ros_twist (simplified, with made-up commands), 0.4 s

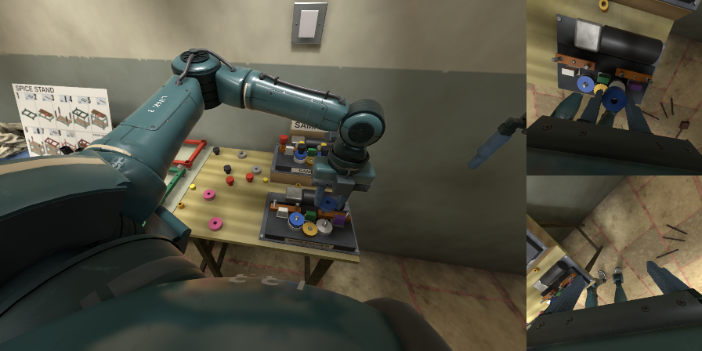R 546 -194 263, 0 0 -100, 0 -100 0, 110. L 404 72 133, 0 0 -100, 44 -90 -1, 40. Base. Camera 96 47 478, 59 42 -69, 58 -81 0

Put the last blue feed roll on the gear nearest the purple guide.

right_twist: {linear: {x: 0.000, y: 0.000, z: 0.000}, angular: {x: 0.00, y: 0.00, z: 0.00}}
right_gripper: {position: 0.110}
left_twist: {linear: {x: -0.015, y: -0.031, z: -0.070}, angular: {x: 0.00, y: 0.00, z: 0.00}}
left_gripper: {position: 0.036}
cmd_vel: {linear: {x: 0.000, y: 0.000}, angular: {z: 0.000}}
